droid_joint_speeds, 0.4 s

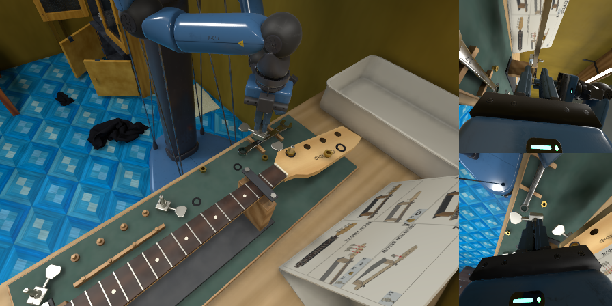R joints -21 3 101 0 -104 76, 427 -80 154, 0 0 -100, 82 57 0, 7. L joints -29 -21 77 -4 34 -87, 401 28 134, 86 -52 0, 0 0 100, 20. Torso joints 830. Base. Camera 697 -456 605, -44 44 -78, 66 75 6

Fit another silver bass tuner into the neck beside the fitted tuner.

[-0.22, 0.43, -0.42, 0.00, 0.01, 1.32, 1.00, -0.01, 0.00, 0.00, 0.02, 0.00, -0.02, 0.79, 0.000, 0.000, 0.000, 0.000]
